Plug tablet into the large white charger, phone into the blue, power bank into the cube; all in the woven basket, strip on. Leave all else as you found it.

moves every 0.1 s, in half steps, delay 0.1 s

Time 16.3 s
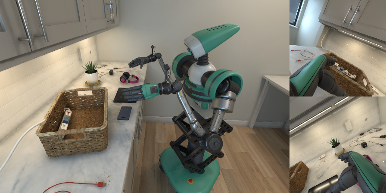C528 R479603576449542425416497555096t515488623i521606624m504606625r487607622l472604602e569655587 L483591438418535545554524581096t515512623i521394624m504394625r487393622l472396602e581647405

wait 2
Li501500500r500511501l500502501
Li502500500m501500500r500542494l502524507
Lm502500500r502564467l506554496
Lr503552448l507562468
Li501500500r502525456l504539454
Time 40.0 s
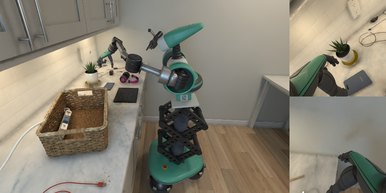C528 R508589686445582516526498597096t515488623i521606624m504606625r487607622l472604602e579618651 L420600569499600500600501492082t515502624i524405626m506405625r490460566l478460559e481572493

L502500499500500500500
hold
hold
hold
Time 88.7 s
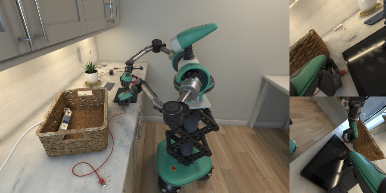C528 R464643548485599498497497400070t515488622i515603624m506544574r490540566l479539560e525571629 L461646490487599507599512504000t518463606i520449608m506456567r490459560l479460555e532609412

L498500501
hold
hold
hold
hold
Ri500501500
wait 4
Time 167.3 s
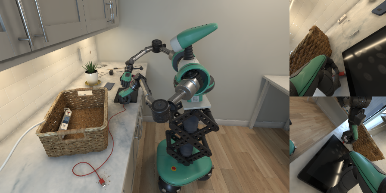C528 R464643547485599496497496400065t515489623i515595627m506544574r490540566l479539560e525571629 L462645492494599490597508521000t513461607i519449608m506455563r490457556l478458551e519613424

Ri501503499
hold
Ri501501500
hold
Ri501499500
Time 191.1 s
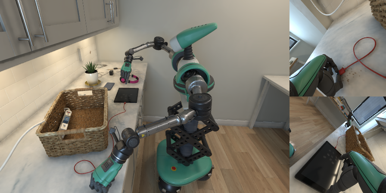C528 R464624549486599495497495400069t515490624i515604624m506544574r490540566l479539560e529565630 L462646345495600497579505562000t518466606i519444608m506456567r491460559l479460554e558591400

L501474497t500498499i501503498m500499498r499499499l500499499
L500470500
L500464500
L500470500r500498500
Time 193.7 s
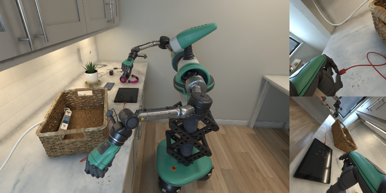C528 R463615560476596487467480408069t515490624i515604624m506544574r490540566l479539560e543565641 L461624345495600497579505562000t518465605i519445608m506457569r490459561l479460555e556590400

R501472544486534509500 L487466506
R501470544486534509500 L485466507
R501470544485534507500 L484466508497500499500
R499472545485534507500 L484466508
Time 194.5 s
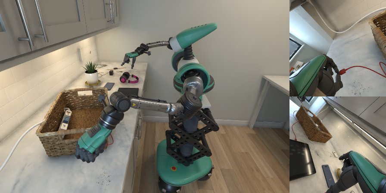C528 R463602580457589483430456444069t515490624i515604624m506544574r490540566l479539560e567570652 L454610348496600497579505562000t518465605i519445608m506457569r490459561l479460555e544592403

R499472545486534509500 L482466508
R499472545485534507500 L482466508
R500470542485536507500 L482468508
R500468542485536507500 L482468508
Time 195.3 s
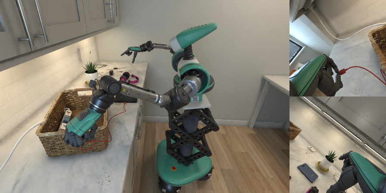C528 R462592594443582489420442484069t515490624i515604624m506544574r490540566l479539560e575583655 L448599351496600497579505562000t518465605i519445608m506457569r490459561l479460555e532587409

R499500498
Lt500498500i501505497
hold
hold
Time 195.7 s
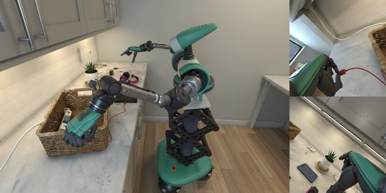C528 R462592594443582489420442484069t515490624i515604624m506544574r490540566l479539560e575582655 L448599350496600497579505562000t517465606i519445608m506457569r490459561l479460555e532587409

hold
hold
hold
hold
hold
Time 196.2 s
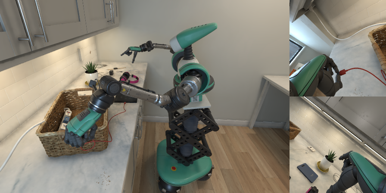C528 R462592594443582489420442484069t515490624i515604624m506544574r490540566l479539560e575582655 L448599350496600497579505562000t517465606i519445608m506457569r490459561l479460555e532587409

L501500502
L502500504 B500502500
L503500507 B500503500
L503500507 B501504500
L502500508 B501505500
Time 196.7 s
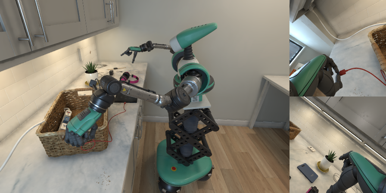C528 R462592593443582489420442484069t515490624i515604624m506544574r490540566l479539560e575582654 L448599351496600497579505562000t517465606i519445608m506457569r490459561l479460555e534588407

L501500513 B501506500
L502500514 B501507500
L506500513 B501508500
L505500515 B501509500
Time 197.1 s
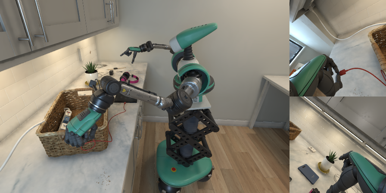C528 R461592591443582489420442484069t515490624i515604624m506544574r490540566l479539560e574582651 L448599351496600497579505562000t517465606i519445608m506457569r490459561l479460555e535590403

L506502517 B501509500
L505500520 B501510500
L506500522 B501511500
L506498523 B501512500
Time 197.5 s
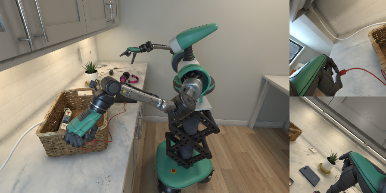C528 R460592587443582489420442484069t515490624i515604624m506544574r490540566l479539560e573582648 L448599350496600496579505562000t517465606i519445608m506457569r490459561l479460555e537591398

L506500523 B502512500
L506500523 B502513500
L506500526 B502513500
L506500528 B502514500
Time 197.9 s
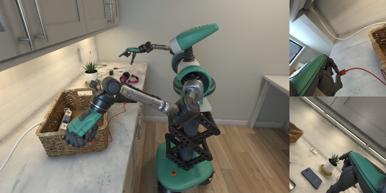C528 R459592581443582489420442484069t515490624i515604624m506544574r490540566l479539560e572582641 L448599350496600496579505562000t517465606i519445608m506457569r490459561l479460555e541591390

L507500530 B502515500
L507500530 B502515500
L507500530503500501500t502497499i501505497 B502516500
L508500532 B502516500
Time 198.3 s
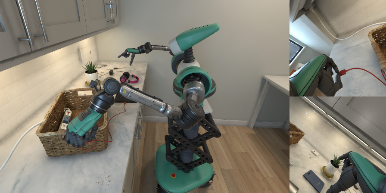C528 R458592575443582489420442484069t515490624i515604624m506544574r490540566l479539560e571582635 L448599350496600496579506562000t517465606i519445608m506457569r490459561l479460555e543591382

L508500532 B502517500
L510500531t500496498i501504498 B502516500
L509498533 B502517500
L507500534 B502517499
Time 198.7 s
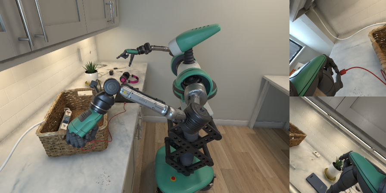C528 R457592569443582489420442484069t515490624i515604624m506544574r490540566l479539560e569582630 L448599350495600497578506562000t518465606i519445608m506457569r490459561l479460555e545591376

L507498534 B502518499
L509500533 B502518500
L509500533 B502518501
L509500533 B502517500
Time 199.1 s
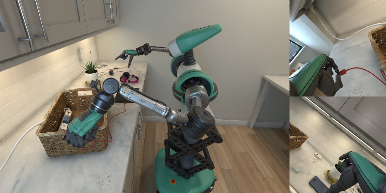C528 R455592561443582490420442484069t515490624i515604624m506544574r490540566l479539560e568582621 L448599350495600497578506562000t518465606i519446608m506457569r490459561l479460555e547590366

L508500536 B502517500
L508498536 B502517500
L509498533 B503518500
L508500532 B503518500
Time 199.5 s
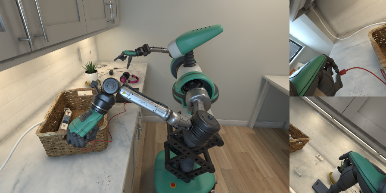C528 R454592555443582489420442484069t515490624i515604624m506544574r490540566l479539560e567582615 L449599351495600497579506562000t518465606i519446608m506457569r490459561l479460555e547589360

L508500532 B502517500
L506500532 B502516500
L510498535 B502516500
L509498533 B502516500
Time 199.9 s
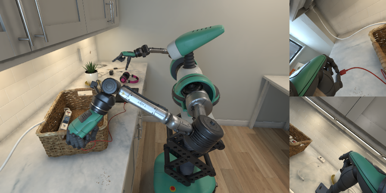C528 R452592546443582490420442484069t515490624i515604624m506544574r490540566l479539560e565582606 L449599350495600497578506562000t518465606i519446608m506457569r490459561l479460555e546589351

L507500530 B502516499
L506500528 B502515500
L506500528 B502515500
L506498528 B501514500
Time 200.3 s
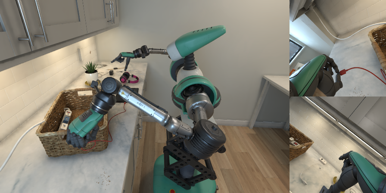C528 R451592540443582490420442484069t515490624i515604624m506544574r490540566l479539560e563582600 L449600350495600497578505562000t517465606i519446608m506457569r490459561l479460555e545589345

L506498528 B501513500
L507498525 B502513500
L506498523 B502512500
L503500521 B501512500
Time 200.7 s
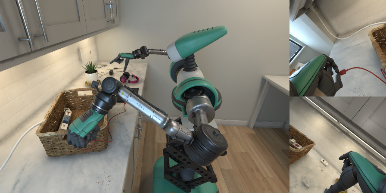C528 R450592535443582490420442484069t515490624i515604624m506544574r490540566l479539560e563582596 L449599350495600497579506562000t517465606i519446608m506457569r490459561l479460555e543589341

L503500521 B501511500
L507498521 B502510500
L506498517500498500500 B501509500
L503500516 B501508500
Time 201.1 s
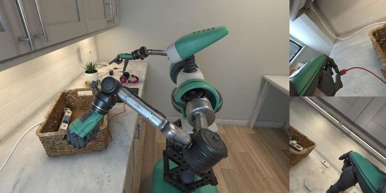C528 R449592530443582490420442484069t515490624i515604624m506544574r490540566l479539560e562582591 L449599350495600497579505562000t517465606i519446608m506457569r490459561l479460555e541589336

L502500514 B501507500
L504498514 B501506500
L503498512 B500506500
L502498510 B501505500
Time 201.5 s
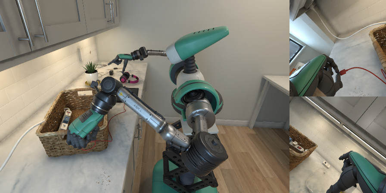C528 R448592527443582490420442484069t515490624i515604624m506544574r490540566l479539560e561582587 L449599350495600497578506562000t517465606i519446608m506457569r490459561l479460555e540590333

L502500508 B501504500
L501500506 B500503500
hold
hold
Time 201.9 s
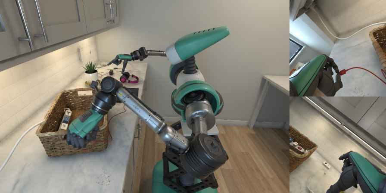C528 R448592525443582490420442484069t515490624i515604624m506544574r490540566l479539560e561582586 L449599350496600497578505562000t517465606i519446608m506457569r490459561l479460555e539590332

L503498501
hold
hold
hold
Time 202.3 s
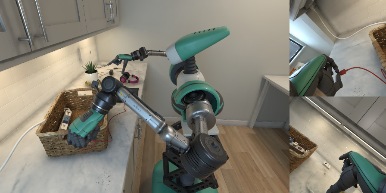C528 R448592526443582490420442484069t515490624i515604624m506544574r490540566l479539560e561582586 L449599350495600497578505562000t517465606i519446608m506457569r490459561l479460555e539590332

hold
hold
hold
L501500517495516504500
L502502532492530506500
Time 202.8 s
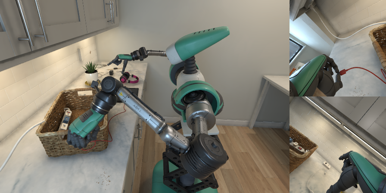C528 R448592526443582490420442484069t515490624i515604624m506544574r490540566l479539560e561582586 L449599351494600496580507559000t517465606i519446608m506457569r490459561l479460555e540589331

L502502539491536509500
L502500539491536509500
L502502539491538509500
L502502539491538509500
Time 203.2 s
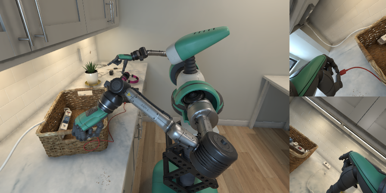C528 R448592526443582490420442484069t515490624i515604624m506544574r490540566l479539560e561582586 L449600359487599491592516535000t517465606i519446608m506457569r490459561l479460555e546586330

L502502539491536509500
L502502539491536509500
L502502539491538509500t501497499
L502500537491538509500
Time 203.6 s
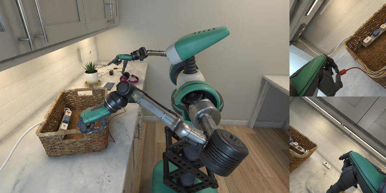C528 R448592526443582490420442484069t515490624i515604624m506544574r490540566l479539560e561582586 L449600367478597488597523507000t518465606i519446608m506457569r490459561l479460555e552584330

L502500537491536509500
L502500537491536509500
L502502539491536509500
L502502537491536509500
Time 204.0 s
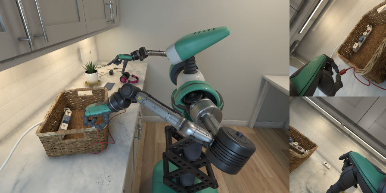C528 R448592526443582490420442484069t515490624i515604624m506544574r490540566l479539560e561582586 L449600375469594488594529479000t518465606i519446608m506457569r490459561l479460555e556582330

L502500537491538509500
L503500536491538509500
L503500536491536509500
L502500537491536509500
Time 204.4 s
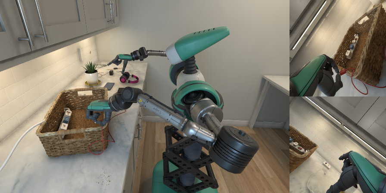C528 R448592526443582490420442484069t515490624i515604624m506544574r490540566l479539560e561582586 L449601382461591490584531456000t518465606i519446608m506457569r490459561l479460555e557582330

L500500538491536509500
L501500535491536509500
L501500535491538509500
L502498537489538510500
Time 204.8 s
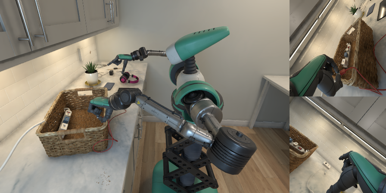C528 R448592526443582490420442484069t515490624i515604624m506544574r490540566l479539560e561582586 L449600391452588496564532430000t518465606i519446608m506457569r490459561l479460555e555583330

L502496537489536510500
L501494535491536509500
L501490535490538507500
L501486535490538507500
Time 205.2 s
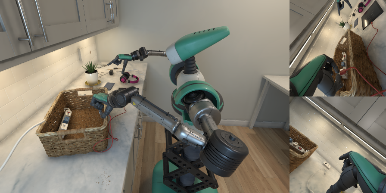C528 R448592526443582490420442484069t515490624i515604624m506544574r490540566l479539560e561582586 L449599399447585503541529413000t518464606i519446608m506457569r490459561l479460555e549586330

L501482535489536510500
L501478535489536510500
L499474536491536509500
L499472536491536509500
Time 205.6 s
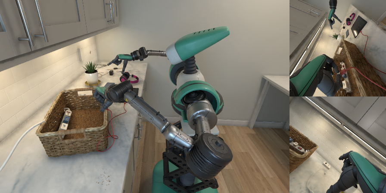C528 R448592526443582490420442484069t515490624i515604624m506544574r490540566l479539560e561582586 L449595406443582510518524405000t518464606i519446608m506457569r490459561l479460555e542589331

L499468536491536509500
L501468535488538508500e437512521
L501468535488538508500
L499468536491536509500
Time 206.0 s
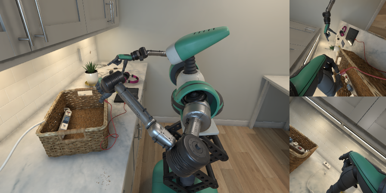C528 R448592526443582490420442484069t515490624i515604624m506544574r490540566l479539560e561582586 L449588415443579521486516402000t518464606i519446608m506457569r490459561l479460555e526593336

L499468536491536509500
L499470531490534507500
L499480521494520505500
L500492509
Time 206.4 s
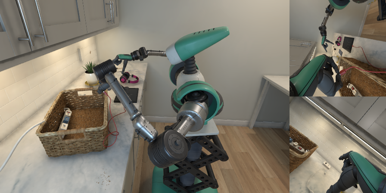C528 R448592526443582490420442484069t515490624i515604624m506544574r490540566l479539560e561582586 L448582421444578529465509407000t518464606i519446608m506457569r490459561l479460555e516594341

L503498501500500500500
hold
L499500498
hold
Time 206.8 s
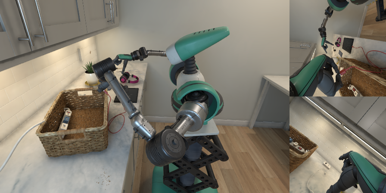C528 R448592525443582490420442484069t515490624i515604624m506544574r490540566l479539560e561582586 L449582421444578529464508407000t518464606i520446608m506457569r490459561l479460555e514593343

Lt501496499i500503499
Lt501495498
Li500503500m500500499r500499499
Lt500493497i500504499l500499499
